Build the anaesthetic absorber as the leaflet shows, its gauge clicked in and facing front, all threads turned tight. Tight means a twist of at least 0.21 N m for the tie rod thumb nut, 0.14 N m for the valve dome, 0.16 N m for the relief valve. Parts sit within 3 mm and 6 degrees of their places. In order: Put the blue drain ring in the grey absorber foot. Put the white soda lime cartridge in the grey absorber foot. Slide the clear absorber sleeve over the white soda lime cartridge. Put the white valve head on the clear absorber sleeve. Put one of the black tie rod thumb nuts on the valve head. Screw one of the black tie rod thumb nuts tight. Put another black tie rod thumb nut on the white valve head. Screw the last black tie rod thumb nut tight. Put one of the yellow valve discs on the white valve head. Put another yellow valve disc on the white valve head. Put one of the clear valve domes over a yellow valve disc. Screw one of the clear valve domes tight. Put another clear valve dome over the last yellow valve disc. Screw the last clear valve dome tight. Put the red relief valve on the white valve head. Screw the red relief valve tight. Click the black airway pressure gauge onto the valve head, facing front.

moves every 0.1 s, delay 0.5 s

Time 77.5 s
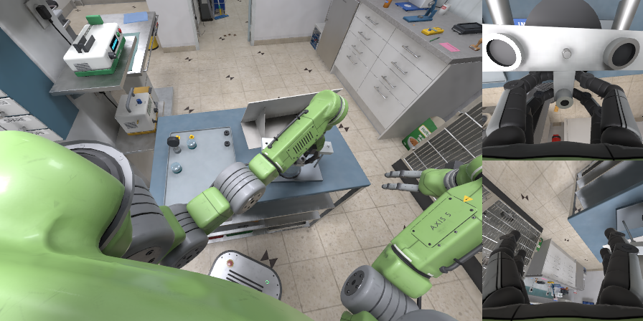C557 R625619304530590532410515542126t518426647i518574647m482574647r482426647e565611240 L554644347498600505600502502024t518522645i518481643m482481644r482521646e498600296 E523557

hold
hold
hold
L499501501499500499500
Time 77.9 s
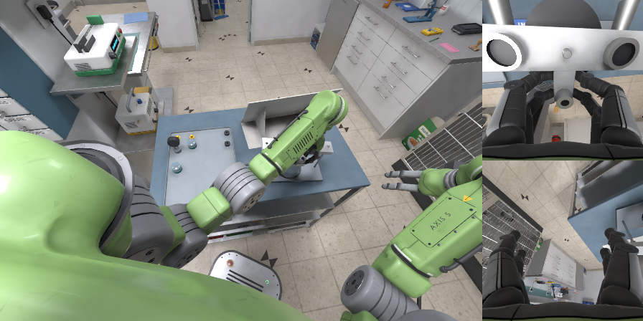C557 R625619304530590532410515542126t518426647i518574647m482574647r482426647e565611241 L554643347498600507600502502025t518522645i518482643m482481644r482522646e498601296 E523557

L499501501498500499500
hold
R499500500
L499501499
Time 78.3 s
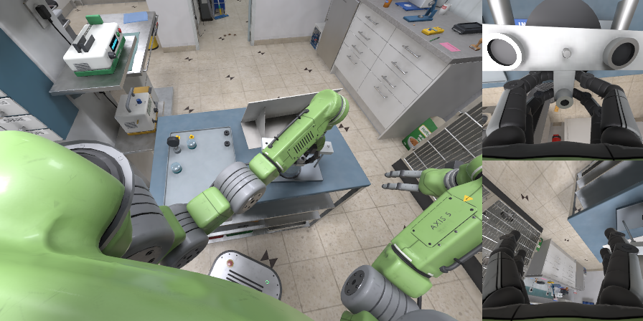C557 R625619304530590532410515542126t518426647i518574647m482574647r482426647e565610240 L554643346498600505600502502025t518522645i518481643m482481644r482521646e498600296 E523557

L499500499
hold
hold
L498499499
L499499500
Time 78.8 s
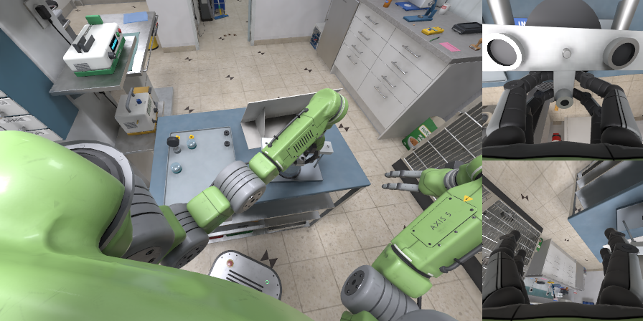C557 R625619304530590532410515542126t518426647i518574647m482574647r482426647e564610240 L554643346498600504600502502025t518522645i518481643m482481644r482521646e498600296 E523557

L499499500
L499497500
L499498499
L499499499
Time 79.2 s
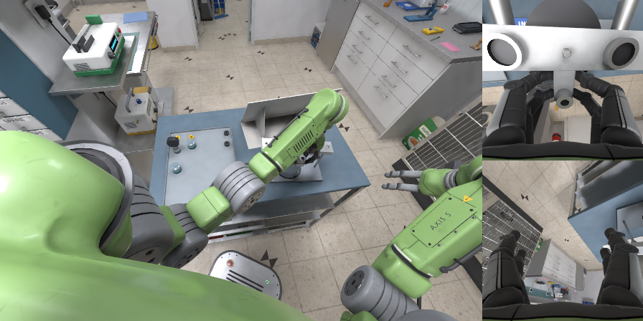C557 R625619303530590532410515542126t518426647i518574647m482574647r482426647e564610240 L554643346498600504600502502025t518522645i518482643m482481644r482521646e498600295 E523557

L499500499
L499500499
L499501499
hold
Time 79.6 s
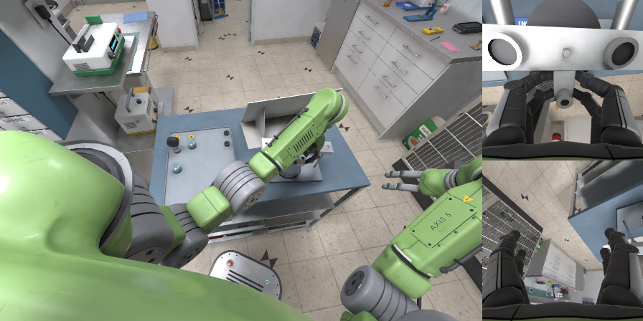C557 R625619303530590532410515542126t518426647i518574647m482574647r482426647e564610240 L554643346498600504600502502025t518522645i518482643m482481644r482522646e498599296 E523557

L500499498
hold
L499499498
L498495499i500553457
L498496500499500498500
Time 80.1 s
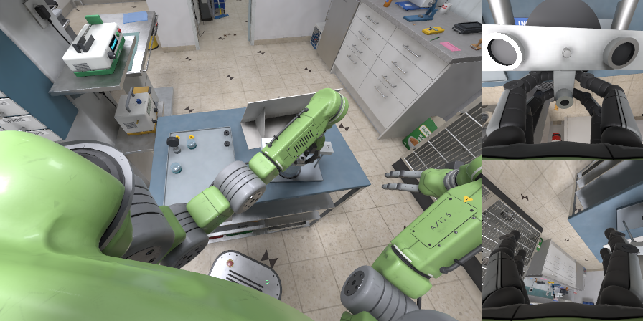C557 R625619303530590532410515542126t518426647i518574647m482574647r482426647e564610239 L554643346498600504600502502025t518522645i518482643m482481644r482521646e498599296 E523557

L498499500498500497500
L498501500496500496500
L498501500495500496500
L499501500495500496500
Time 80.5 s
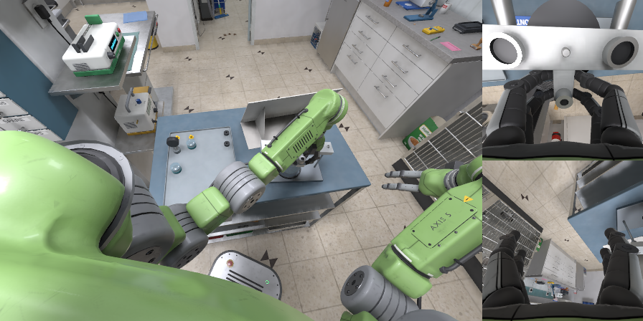C557 R625619303530590532410515542126t518426647i518574647m482574647r482426647e564610239 L554643345498600503600502502025t518522645i518481644m482481644r482521646e497600295 E523557

L499501500496499496500
L498502499497499497500
L499502498
L499502498
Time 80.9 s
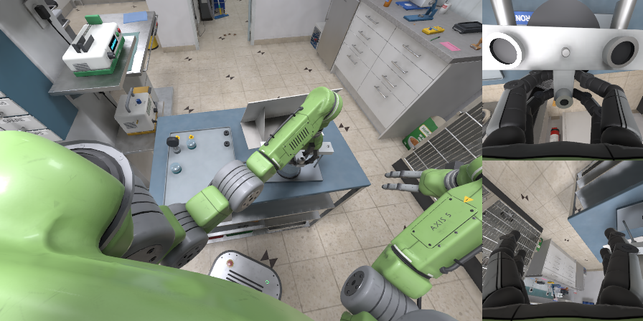C557 R625619303530590532410515542126t518426647i518574647m482574647r482426647e564610239 L554644345502600497600498503025t518522645i518481644m482481644r482521646e496600296 E523557

L499502498
L499502498501500499500
L499502498501501498500
L499501499501501498500
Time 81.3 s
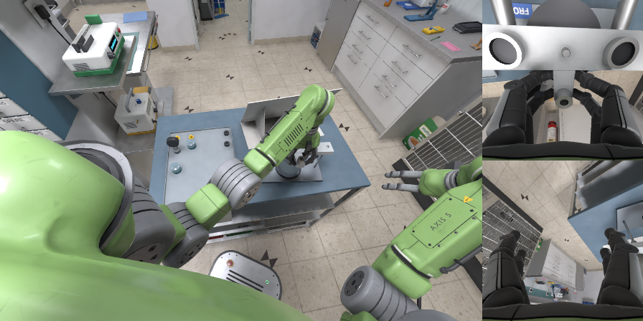C557 R625619303530590532410515542126t518426647i518574647m482574647r482426647e564610239 L554645345507599491600493504025t518522645i518481644m482481644r482521646e495601298 E523557

L499501499502501497500
L499501499
L499500499501500498500
L499500499501499499500
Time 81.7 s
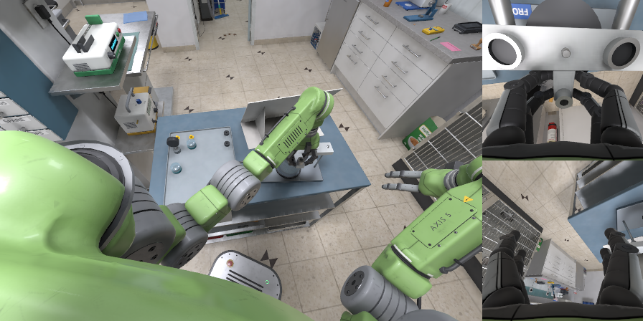C557 R625619303530590532410515542126t518426647i518574647m482574647r482426647e564610239 L554646345508599493600492504025t518521645i518481644m482481644r482521646e495602298 E523557

L500501499501498500500
L500501499500498501500
L499501499498499502500
hold
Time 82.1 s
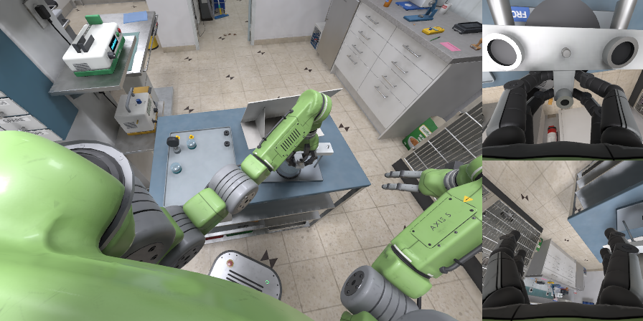C557 R625619303530590532410515542126t518426647i518574647m482574647r482426647e564610239 L554647345510599496599490503025t518522645i518481643m482481644r482521646e494605297 E523557

L499498499502500499500
hold
hold
Li500553456m500553457
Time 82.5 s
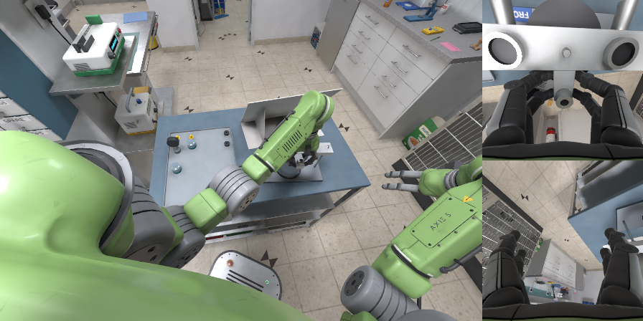C557 R625619303530590532410515542126t518426647i518574647m482574647r482426647e564610239 L554647346508600497600492505025t518522645i518481643m482481644r482521646e495605296 E523557

hold
L499500499499500499500t500473488i500535481m500535481r500462480
Lt500497499i500504499m500504499r500496499
Lt500501500i500500501m500500501r500501500
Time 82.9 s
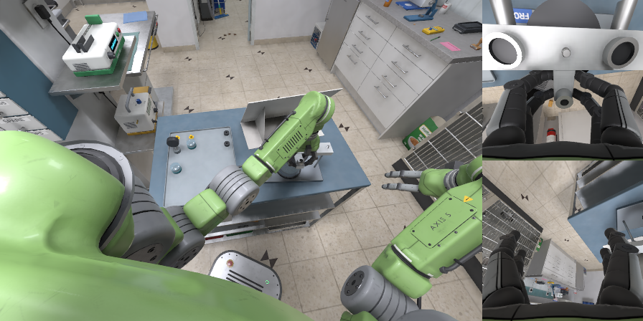C557 R625619303530590532410515542126t518426647i518574647m482574647r482426647e564610239 L554647345508600498600492504025t518522645i518481643m482481644r482521646e494605296 E523557

Lt500501500i500499500m500499500r500501500
Lt500501500i500499500m500499500r500501500
Lt500502500i500499500m500499500r500501500
Lt500503500i500498500m500498500r500502500
hold
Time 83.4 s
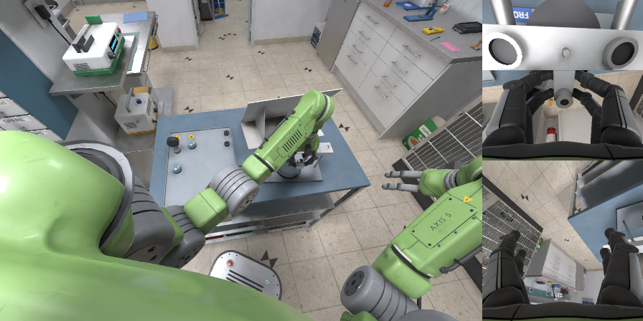C557 R625619303530590532410515542126t518426647i518574647m482574647r482426647e564610239 L554647345508600497600492504027t518523645i518480644m482480645r482523647e494604296 E523557

L499499500t500499500
hold
hold
Lt500501500i500497501m500497500r500503499
Lt500502501m500496501r500503500
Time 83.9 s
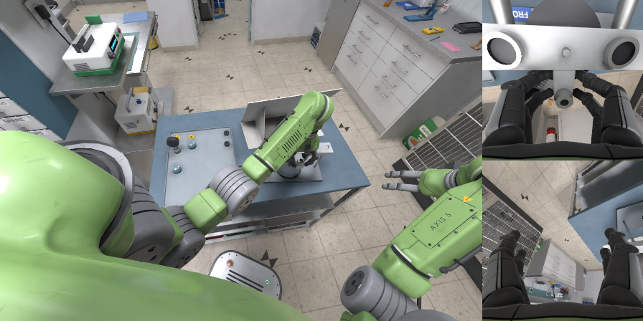C557 R625619303530590532410515542126t518426647i518574647m482574647r482426647e564610239 L554647345508600497600492504033t518526646i518478644m482477645r482525647e494605296 E523557

Li500496502
Lt500501500r500501500
L498495499i500497501
L497485499i500497501
L495472500500497500500t500499500i500501500m500502499r500497499
